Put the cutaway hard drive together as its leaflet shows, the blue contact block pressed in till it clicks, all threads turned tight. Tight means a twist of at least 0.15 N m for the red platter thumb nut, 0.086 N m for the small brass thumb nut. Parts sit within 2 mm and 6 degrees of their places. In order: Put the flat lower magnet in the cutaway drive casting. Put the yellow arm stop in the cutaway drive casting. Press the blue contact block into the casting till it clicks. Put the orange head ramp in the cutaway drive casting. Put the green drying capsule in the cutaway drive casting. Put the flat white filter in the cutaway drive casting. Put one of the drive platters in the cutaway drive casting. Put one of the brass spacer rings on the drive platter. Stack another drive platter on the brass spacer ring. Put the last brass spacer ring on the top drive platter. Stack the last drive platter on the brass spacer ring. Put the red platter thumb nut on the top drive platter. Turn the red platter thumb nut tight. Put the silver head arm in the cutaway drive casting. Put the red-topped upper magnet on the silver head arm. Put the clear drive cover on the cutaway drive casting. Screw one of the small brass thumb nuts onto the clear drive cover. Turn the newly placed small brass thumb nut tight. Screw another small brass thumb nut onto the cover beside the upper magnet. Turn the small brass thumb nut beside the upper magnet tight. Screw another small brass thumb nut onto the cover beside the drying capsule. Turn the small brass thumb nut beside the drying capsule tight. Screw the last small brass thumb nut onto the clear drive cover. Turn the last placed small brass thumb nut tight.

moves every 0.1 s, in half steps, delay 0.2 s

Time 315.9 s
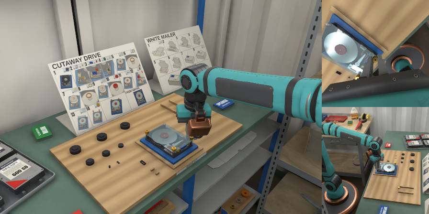C530 R529643444500600501599500511014

R502498498500620500500
R502498498502630502500
R502498499501632502500
R502498499501632502500
R501498499501632501500
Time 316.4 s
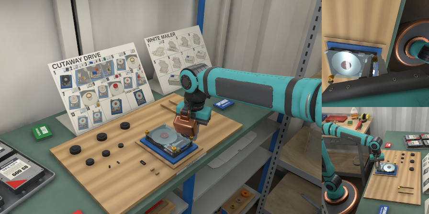C530 R529643444501600501580500440014

R501498498502632501500
R501498498502632501500
R500498498502632500500
R500496500502632502500
R502496500502632502500
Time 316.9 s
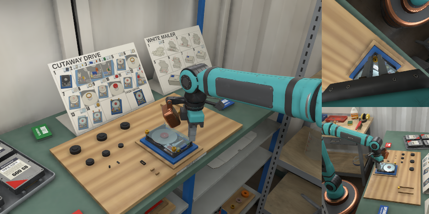C530 R529643444500600500490500401014

R502496499503632501500
R502496499501632502500
R501496499501632501500
R501496498502632501500
R501496498500630500500
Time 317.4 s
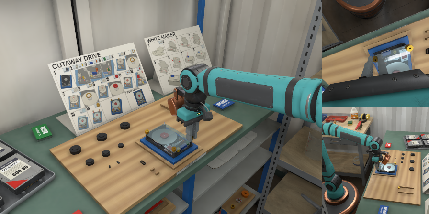C530 R529643443500600501409500458014

R502496500500630500500
R502496500500632500500
R502496499500632500500
R502496499500632500500
R502496499500632500500
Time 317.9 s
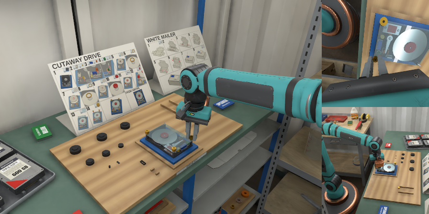C530 R529643443500600501417500556014

R501496498502632501500
R501496498502632501500
R502496499500632500500
R502496498500626500500
R502496500500602500500
